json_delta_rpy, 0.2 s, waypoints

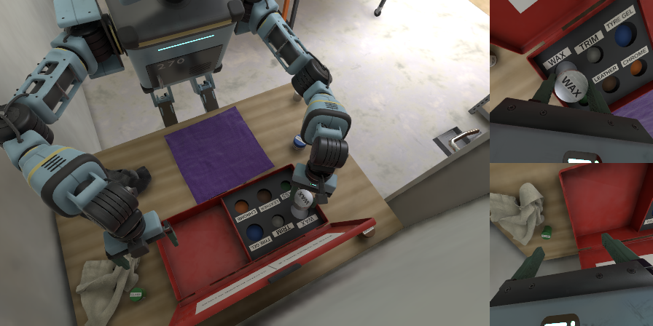R 663 -287 998, 27 1 -96, -3 100 1, 110. L 685 146 933, 18 -18 -97, -69 -72 1, 57. Base. Camera 837 -153 1690, -39 23 -89, 42 91 5

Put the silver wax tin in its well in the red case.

{"right": {"position": {"x": -0.2, "y": 0.2, "z": -0.3}}, "left": {"position": {"x": 9.8, "y": -1.9, "z": -12.0}, "rotation": {"roll": 0.0, "pitch": -0.3, "yaw": 0.0}, "grip": 0.42}}
